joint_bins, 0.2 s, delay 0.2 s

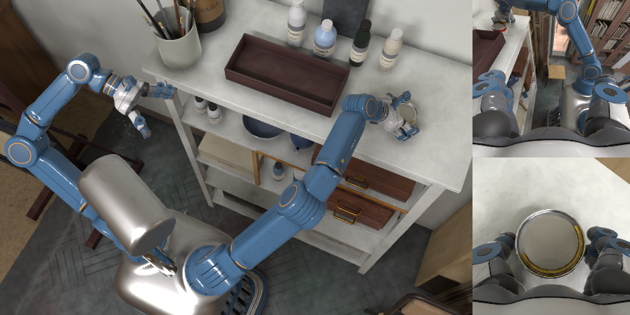R joints 23 34 24 57 -69 58 144, 646 -480 1558, 49 -52 -70, -73 -69 0, 93, tips 0 -58 117, 15 57 118, -15 57 118. L joints -98 -41 -51 98 0 74 53, 302 119 1736, -1 -92 -40, -99 -5 14, 115, tips 0 72 116, 15 -71 117, -15 -71 117. Torso joints 531. Camera -136 -422 2871, 33 23 -92, 43 -90 -7

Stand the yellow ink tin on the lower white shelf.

127 130 128 125 128 130 127 213 128 128 128 128 128 128 128 128 128 128 128 128 128 128 128 128 255 128 128 128 128 128 128 128 128 128 128
